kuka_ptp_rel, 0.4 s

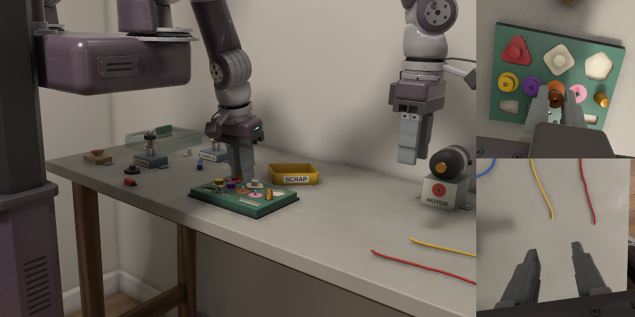R joints 56 58 -11 108 0 26 -145, 297 -543 159, 0 0 -100, -100 2 0, 40. L joints -67 58 22 79 -35 19 99, 271 -206 60, 21 0 -98, -2 -100 -1, 19. Torso joints 819. Base. Camera -479 -793 356, 75 60 -27, 63 -78 2

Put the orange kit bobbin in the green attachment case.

R: PTP_REL {A1 0.00, A2 0.04, A3 -0.01, A4 -0.06, A5 0.00, A6 0.04, A7 0.01}
L: PTP_REL {A1 0.08, A2 1.53, A3 0.38, A4 -1.47, A5 -0.68, A6 -0.37, A7 0.65}
L: GRIP(0.0)
